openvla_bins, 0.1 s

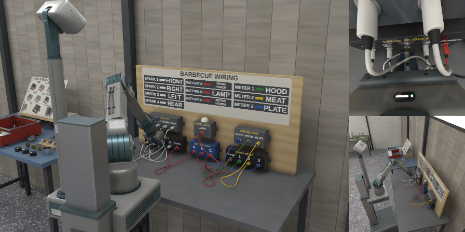R -90 171 2096, 33 62 71, 85 14 -51, 13. Camera 773, -2 -96 -27

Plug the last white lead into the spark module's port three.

126 129 127 128 128 128 1
